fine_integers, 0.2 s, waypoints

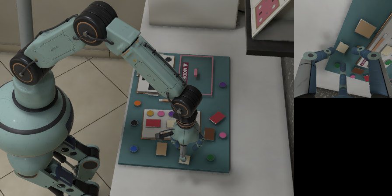R 475 -276 73, 2 1 -100, 25 97 1, 49, tips 0 -33 147, 28 16 147, -28 16 147. Base. Camera 344 -1212 1408, 1 66 -75, 100 -4 -3
47464,-27626,7331,3952,31003,118,4900,0,-3266,14661,2819,1613,14667,-2802,1621,14677,0,0,0

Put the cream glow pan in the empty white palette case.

47432,-27614,6464,4081,31098,47,5102,0,-3315,14675,2948,1699,14695,-2908,1697,14700,3,-4,0
